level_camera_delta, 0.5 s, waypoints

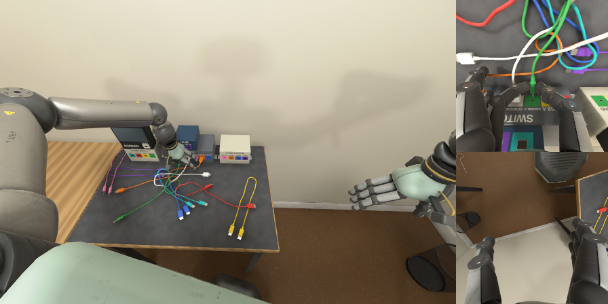R 413 426 194, 0 100 0, -97 0 26, 126, tips 0 -75 145, 23 74 147, 0 74 147, -23 74 147. L -233 644 508, 0 99 16, -99 -2 10, 7, tips 0 14 144, 23 -78 145, 0 -10 146, -23 -77 146. Base. Camera 702, 0 75 67, 100 0 0

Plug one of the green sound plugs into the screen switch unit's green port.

R500500500i500500500m500500500r500500500 L501500516498503501494t500492497i500501500m500513495r500499499 B500500500
